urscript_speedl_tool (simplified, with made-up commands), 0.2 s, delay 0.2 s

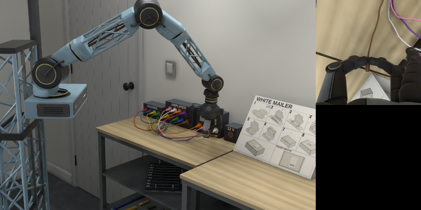R 257 680 1937, -2 100 9, 38 -8 92, 0, tips 0 -12 158, 30 108 169, 0 9 160, -30 109 169. Base. Camera 757, 0 26 97, 100 -1 0

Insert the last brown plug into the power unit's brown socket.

speedl(in_tool([-0.042, 0.032, -0.005, -0.20, 0.21, -1.34]), a=5)
rq_move(255)
set_thumb([0.000, 0.005, -0.002])
set_index([0.000, 0.000, 0.000])
set_middle([0.000, -0.005, -0.005])
set_ring([0.000, 0.005, -0.003])
set_base([0.000, 0.000, 0.00])
